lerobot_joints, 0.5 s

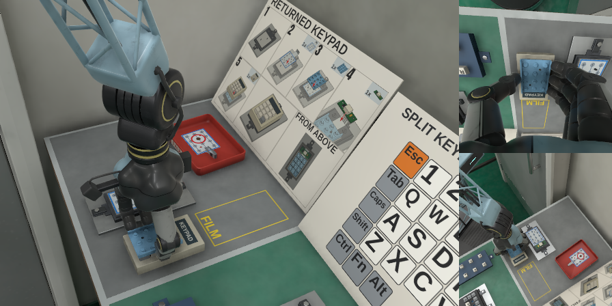R joints 33 32 24 127 -27 26 -50, 558 -108 47, 1 1 -100, 47 88 2, 54, tips 0 -41 176, 30 37 178, 0 37 178, -30 37 178. Torso joints 473. Camera 178 -491 661, 65 42 -64, 57 -82 5
{"j1.pos": 33.4, "j2.pos": 31.5, "j3.pos": 24.2, "j4.pos": 126.8, "j5.pos": -26.8, "j6.pos": 26.1, "j7.pos": -50.0, "grip.pos": 36, "thumb_x.pos": 0.0, "thumb_y.pos": -40.6, "thumb_z.pos": 175.6, "index_x.pos": 30.3, "index_y.pos": 36.9, "index_z.pos": 178.3, "middle_x.pos": 0.0, "middle_y.pos": 37.1, "middle_z.pos": 178.2, "ring_x.pos": -30.3, "ring_y.pos": 36.8, "ring_z.pos": 178.3, "t1.pos": 473.5}

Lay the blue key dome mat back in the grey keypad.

{"j1.pos": 29.7, "j2.pos": 30.9, "j3.pos": 25.3, "j4.pos": 125.0, "j5.pos": -25.3, "j6.pos": 28.5, "j7.pos": -47.1, "grip.pos": 26, "thumb_x.pos": 0.0, "thumb_y.pos": -34.6, "thumb_z.pos": 174.2, "index_x.pos": 30.3, "index_y.pos": 33.0, "index_z.pos": 178.0, "middle_x.pos": 0.0, "middle_y.pos": 35.0, "middle_z.pos": 177.2, "ring_x.pos": -30.3, "ring_y.pos": 33.0, "ring_z.pos": 178.0, "t1.pos": 473.4}
